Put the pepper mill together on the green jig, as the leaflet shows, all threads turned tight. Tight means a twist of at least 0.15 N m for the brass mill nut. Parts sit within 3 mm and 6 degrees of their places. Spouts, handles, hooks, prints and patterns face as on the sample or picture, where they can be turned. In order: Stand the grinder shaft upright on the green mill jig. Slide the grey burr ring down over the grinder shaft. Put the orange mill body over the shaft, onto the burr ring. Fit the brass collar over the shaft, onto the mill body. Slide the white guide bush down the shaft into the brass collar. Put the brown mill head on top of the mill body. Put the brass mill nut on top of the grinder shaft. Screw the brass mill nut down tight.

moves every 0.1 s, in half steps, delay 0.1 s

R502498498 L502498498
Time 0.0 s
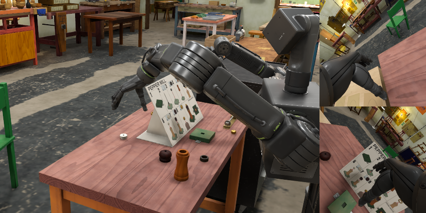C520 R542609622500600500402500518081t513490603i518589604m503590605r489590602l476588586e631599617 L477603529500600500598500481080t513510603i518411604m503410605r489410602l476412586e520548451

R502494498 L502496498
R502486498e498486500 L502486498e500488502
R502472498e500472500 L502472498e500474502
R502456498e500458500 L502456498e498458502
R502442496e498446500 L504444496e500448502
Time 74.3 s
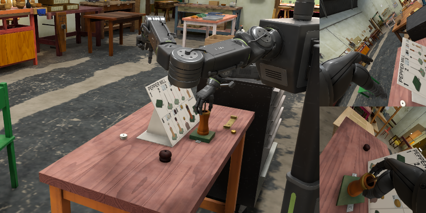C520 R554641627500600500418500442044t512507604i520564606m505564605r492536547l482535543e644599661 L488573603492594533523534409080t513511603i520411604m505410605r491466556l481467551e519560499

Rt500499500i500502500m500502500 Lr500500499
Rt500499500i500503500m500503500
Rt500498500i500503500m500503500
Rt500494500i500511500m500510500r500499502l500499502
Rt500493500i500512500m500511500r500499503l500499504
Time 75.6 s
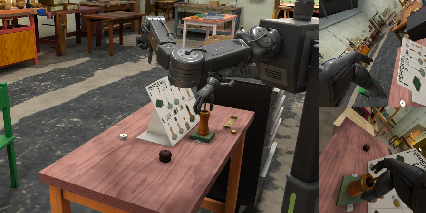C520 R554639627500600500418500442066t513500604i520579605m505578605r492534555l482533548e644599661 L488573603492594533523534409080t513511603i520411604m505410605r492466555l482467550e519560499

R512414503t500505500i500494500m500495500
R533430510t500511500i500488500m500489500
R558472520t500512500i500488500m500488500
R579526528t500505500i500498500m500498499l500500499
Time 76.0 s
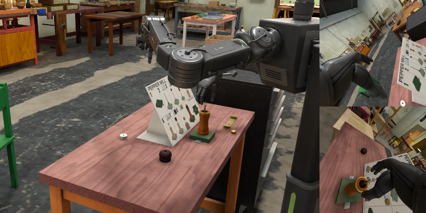C520 R557628628499600500418500442051t513507605i520570605m505571605r492534555l482532550e644595664 L488573603492594533523534409080t513511603i520411604m505410605r492466555l482467550e519560499

R594568532t499500500i500499500m500499500
R600592535t500499500
R605602537t500505500i499496500m500495500
R607606539t501512499i499493500m499490499r500500498l500501498
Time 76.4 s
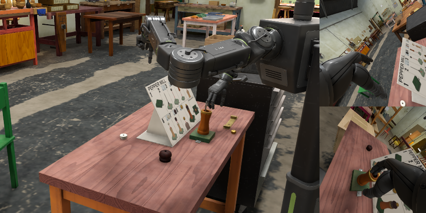C520 R571637633499600500418499442047t513509605i520568605m506570605r492534555l482532550e659597666 L488573603492594533523535409080t513511603i520411604m505410605r492466555l482467550e519560499

R602602535t501516498i499492499m500491498l501500498
R596596532500498498500t499500500i501500500m500499500r500500501l500500501
R583582527t499494501m500503501
R565564523i501504501
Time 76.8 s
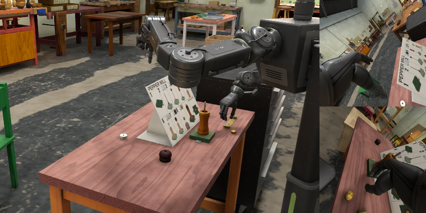C520 R587654639500600500419500442030t513520604i520563605m505562604r492534554l482533549e675599664 L489573603492594533523534409080t513511603i520411604m505410605r492466555l482467550e519560499

R544542515t500496500
R525522509
hold
hold
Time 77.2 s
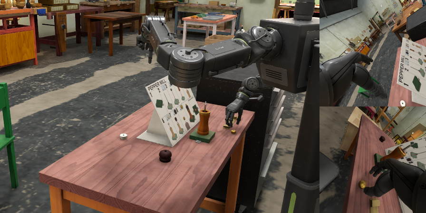C520 R593661642500600500419500442039t512513604i520565606m505565605r492534555l482533550e682599662 L488573603492594533523534409080t513511603i520411604m505410605r492466555l482467550e519560499

hold
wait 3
L498500498498498500500
L490502497496498502500
L479508496492496503500e492476505
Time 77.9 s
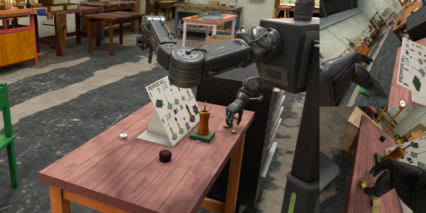C520 R594661642500600500419500442039t512513604i520565606m505565605r492534555l482533550e683599662 L488573603492594533523534409080t513511603i520411604m505410605r492466555l482467550e519560499

L469512495488494503500e489468509
L460518498486492503500e485460512
L454522505484492504500e478460522
L453528511482494504500e473462533
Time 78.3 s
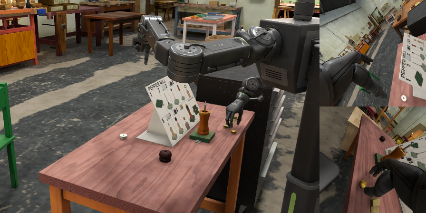C520 R594661642500600500419500442039t512513604i520565606m505565605r492534555l482533550e682599662 L483575602489595528525530408080t513511603i520411604m505410605r492466555l482467550e517556500

L454536521482496504500e470468541
L457544529482496502500
L463556534484498500500e468484554
Re500506500 L470564537487498495500e468500558
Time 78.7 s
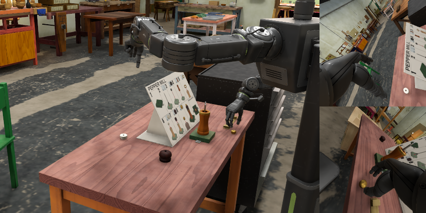C520 R594661642500600500419500442039t512513604i520565606m505565605r492534555l482533550e682599662 L474582605488598517528520406080t513511603i520411604m505410605r492466555l482467550e512550508

Re500506498 L478572539489498493500e472514555
Re498496502 L484580538491498491500e476526553
L490586533495496488500e481534548
L495578525497496488500e488540538
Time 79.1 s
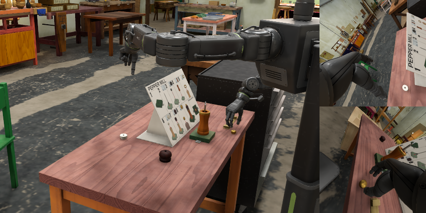C520 R594661642500600500419500442039t512513604i520565606m505565605r492534555l482533550e683599662 L471591611490599511529513405080t513511603i520411604m505410605r492466555l482467550e508551514

L498566514497496490500
L501552508497496492500
L502534504
hold
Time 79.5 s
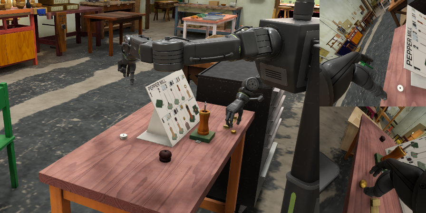C520 R593661642500600500419500442039t512513604i520565606m505565605r492534555l482533550e682599662 L470603614496600509531509406080t513511603i520411604m505410605r492466555l482467550e507556519

L504506500500500498500
L504500500
hold
hold
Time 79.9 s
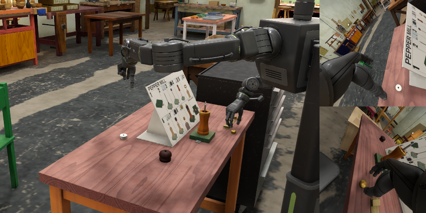C520 R594661642500600500419500442039t512513604i520565606m505565605r492534555l482533550e682599662 L470606614498600508532509406080t513511603i520411604m505410605r492466555l482467550e506557520

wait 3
L504496502
hold
hold
L504498500
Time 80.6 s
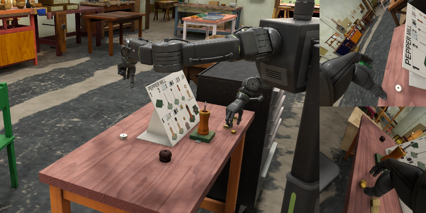C520 R594661642500600500419500442039t512513604i520565606m505565605r492534555l482533550e682599662 L470605614498600508532509406080t513511603i520411604m505410605r492466555l482467550e506557520

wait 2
L504510500t500497501i500506501m500503500
L504524500498500502500t500491501i500512501m500509500
L502552500t500488501i500514501m500512500
L500578502496498500500t500488500i500512500m500512500
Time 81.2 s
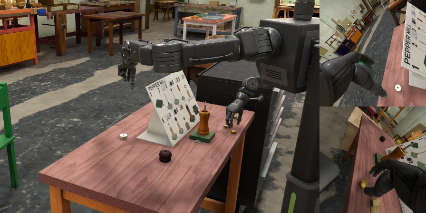C520 R594661642500600500419500442039t512513604i520565606m505565605r492534555l482533550e682599662 L470608615498600508532508406074t513505605i520420606m505416605r492466555l482467550e506557520

L498604502496498498500t500489500i500504500m500512500
L498620502494498499500t500495500i500504500m500505500
L498632502494498499500t500495500i500503500m500505500
L498636502t500488499i500506499m500504499l500500499
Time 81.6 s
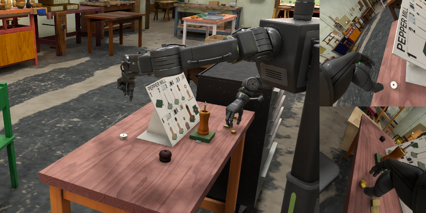C520 R594661642500600500419500442039t512513604i520565606m505565605r492534555l482533550e682599662 L469624615498600505533506406052t513494605i520428606m505428605r492466555l482467550e506562524

L496636502494498501500t500498500i500501500m500502500l500501500
L496634502494498501500t501487499i500506500m500507499r500500499l500500499
L489624507494498499500t500504500i500499500m500500501r500500501l500500501
L481608514m500499500
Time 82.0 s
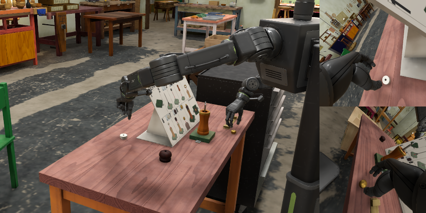C520 R594661642500600500419500442039t512513604i520565606m505565605r492534555l482533550e683599662 L468646616499600502534502406038t513484604i520433605m505433605r492466555l482467550e506571531

L477580515496498500500r500500501
L479552514
L487528507i500499500
hold
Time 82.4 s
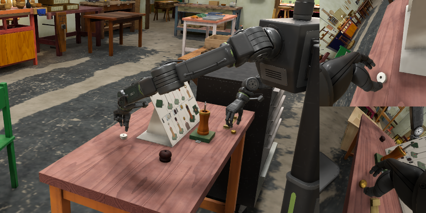C520 R593661642500600500419500442039t512513604i520565606m505565605r492534555l482533550e682599662 L465659618500600500535500406046t513490604i520431605m505431605r492466556l482467551e508580540

hold
L502498500
hold
hold
L502506502
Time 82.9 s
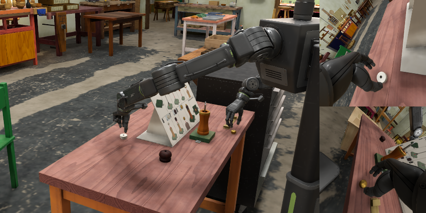C520 R594661642500600500419500442039t512513604i520565606m505565605r492534555l482533550e683599662 L464661618499600500535500406047t513491604i520431605m505431605r492466556l482467551e509582542

L502516500500500498500
L502532500
L502542500t500497500i500503500m500502500
L502542498t500494500i500505500m500505500
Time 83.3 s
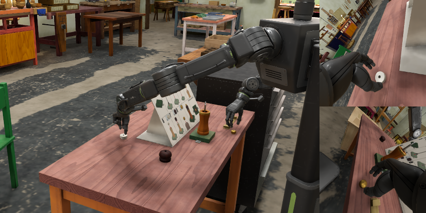C520 R594661642500600500419500442039t512513604i520565606m505565605r492534555l482533550e683599662 L464664618500600500535500406047t513490604i520431605m505431605r492466556l482467551e509583544

L504532500i500505500
L504520500t500496500i500505500m500505500
Lt500496500i500505500m500505500
Li500504500
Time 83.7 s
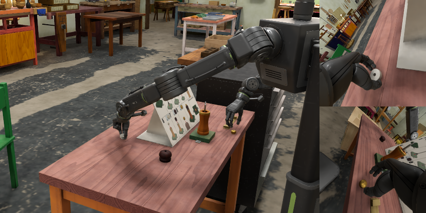C520 R594661642500600500419500442039t512513604i520565606m505565605r492534555l482533550e683599662 L464669618500600500535500406035t513485604i520437605m505437605r492466556l482467551e511587547

Lt500496500i500504500m500504500
Lt500496500i500504500m500504500
Li500504500m500505500
Lt500501500i500504500m500499500
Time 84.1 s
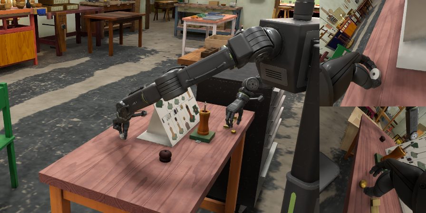C520 R594661642500600500419500442039t512513604i520565606m505565605r492534555l482533550e683599662 L464669618500600500535500406028t513482604i520441605m505441605r492466556l482467551e512588547

Lt500496499i500501499m500501499r500500499l500500499
Lt501489498i500502499m500504498r500500498l500500498
Lt501483496i499505499m500507498r500500497l501500498
Lt501487497i499505499m500506498l501500498
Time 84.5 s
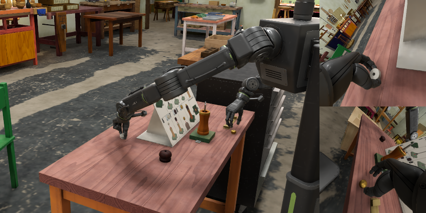C520 R594661642500600500419500442039t512513604i520565606m505565605r492534555l482533550e683599662 L464669618500600500535500406027t513481604i520442605m505441605r492466555l482467549e512588547

Li499506499m500507498r500500498l501500498
L502490498i499507498r500500498
L502478498t501488497r500500498l500500498
L507456491500502500500t501487497r500500498l500500498
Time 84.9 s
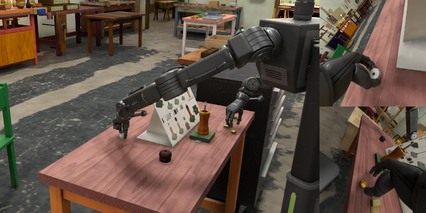C520 R594661642500600500419500442039t512513604i520565606m505565605r492534555l482533550e683599662 L464669618500600500535500406026t513480604i520442605m506441605r492466552l483467547e511588547

L516432478500508500500m499507498r500500498
L529418455500516500500t501486497r500500498l500500498e477434420
L547414429500526500500r500500498
L559414409500532500500
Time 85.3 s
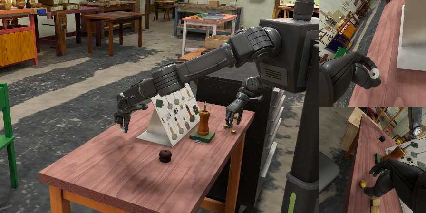C520 R594661642500600500419500442039t512513604i520565606m505565605r492534555l482533550e683598662 L467657613500600500528500404026t513480604i520443605m505441605r492467549l482467545e508578535

L567418398500536498500
L571418396500540498500m500507498r500499499l500499499
L574418400500542498500
L581416413500542498500
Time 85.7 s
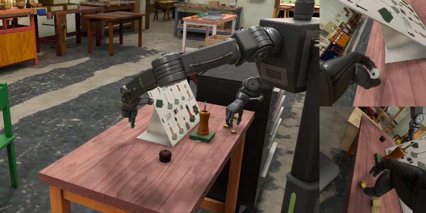C520 R594661642500600500419500442039t512513604i520565606m505565605r492534555l482533550e682598662 L476646599499600500511500401026t513480604i520443605m505441605r492466548l482467544e508568521

L595414429500544498500
L608416456500546498500r499499499l500499499
L617420485500546498500
L622424511500544498500
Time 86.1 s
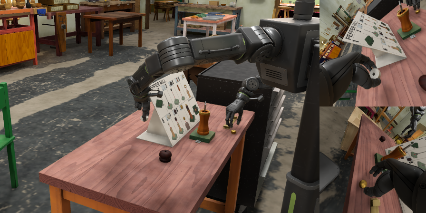C520 R594661642500600500419500442039t512513604i520565606m505565605r492534555l482533550e682598662 L490633588499600500487500401026t513480604i520443605m505441605r492465548l482466543e512554508

R502500500 L624428531500542498500
L626434545500542498500
L625442555500542500500
L622450567500542500500
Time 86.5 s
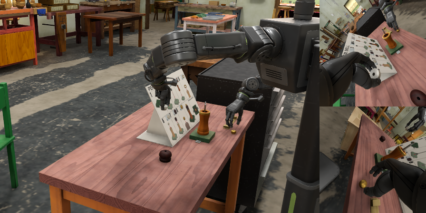C520 R594661642500600500419500442039t512513604i520565606m505565605r492534555l482533550e682598662 L510622593500600500465500406026t513480604i520443605m505441605r491465547l482465543e513548505

L619460578500542500500
L612474590500540498500
L605486599502540498500e467594608
L600496606502540500500e474596628
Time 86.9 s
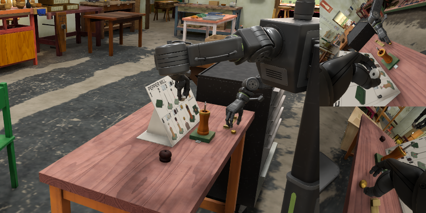C520 R594661642500600500419500442039t512513604i520565606m505565605r492534555l482533550e682599662 L530616607500600499442499419026t513480604i520443605m505441605r491465547l482465543e508562517

L598506608502540500500e481586641
L597516598500540500500e493580640
L599528580500538500500t500486497r500499500
L588532553502532500500
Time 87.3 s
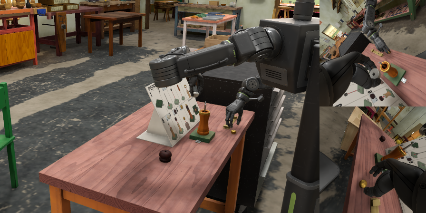C520 R593661642500600500419500442039t512513604i520565606m505565605r492534555l482533550e682599662 L543618622500600499427500431026t513480604i520443605m505441605r491465547l482465543e506572534

L570530531502524502500
L546522513502514500500
L526512503
hold
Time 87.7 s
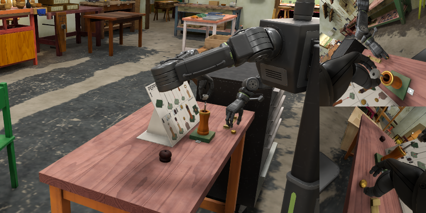C520 R594661642500600500419500442039t512513604i520565606m505565605r492534555l482533550e683599662 L554623628500600500419500442026t512480604i520443605m505441605r491464547l482465543e508580547

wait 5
L500500498
hold
hold
L500498498
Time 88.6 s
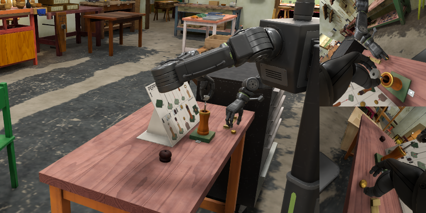C520 R594661642500600500419500442039t512513604i520565606m505565605r492534555l482533550e682599662 L555623628500600500419500442026t512480604i520443605m505441605r491464547l482465543e508581547

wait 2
L502500498
L504506498500502502500
L504510498
L506512497
L504512498
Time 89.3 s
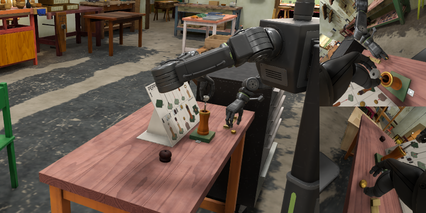C520 R594661642500600500419500442039t512513604i520565606m505565605r492534555l482533550e682599662 L555624628500600500418500442026t512480604i520443605m505441605r491464547l482465543e508581547

L504514498
L502514498
L502514498
L500514498
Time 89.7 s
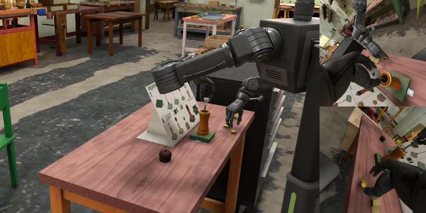C520 R594661642500600500419500442039t512513604i520565606m505565605r492534555l482533550e682599662 L555626627500600500418500443026t512480604i520443605m505441605r491464547l482465543e508582547

L502514498
L502514498
L502512498
L502512498
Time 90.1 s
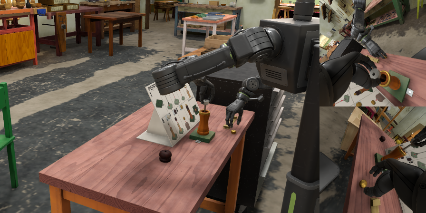C520 R594661642500600500419500442039t512513604i520565606m505565605r492534555l482533550e682599662 L555629627499600500418500443026t512480604i520443605m505441605r491464547l482465543e509583547

L502514500
L502514500
L502514498
L502514498
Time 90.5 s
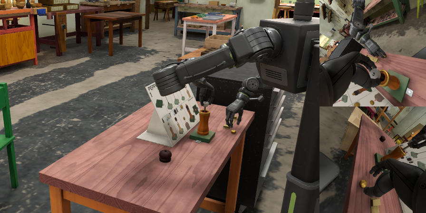C520 R594661642500600500419500442039t512513604i520565606m505565605r492534555l482533550e682599662 L555631628500600500418500442026t512480604i520443605m505441605r491464547l482465543e509584547

L502514498
L502514498
L502514498
L502512498
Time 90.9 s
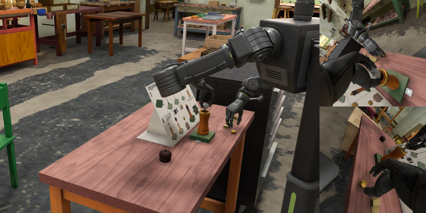C520 R594661642500600500419500442039t512513604i520565606m505565605r492534555l482533550e682599662 L555633627500600500418500443026t512480604i520443605m505441605r491464547l482465543e510584547

L502512500
L502512500
L502514498
L502514498
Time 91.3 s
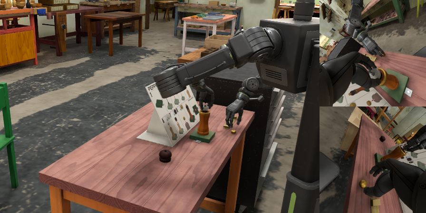C520 R594661642500600500419500442039t512513604i520565606m505565605r492534555l482533550e682599662 L555636628500600500418500443026t512480604i520443605m505441605r491464547l482465543e510585547

L502514498
L502514498
L502512498
L500512498
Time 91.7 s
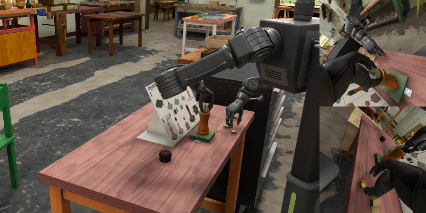C520 R594661642500600500419500442039t512513604i520565606m505565605r492534555l482533550e682599662 L555638627500600500418500443026t512480604i520443605m505441605r491464547l482465543e511586547

L502498498
L500498498
Lt502485496
hold
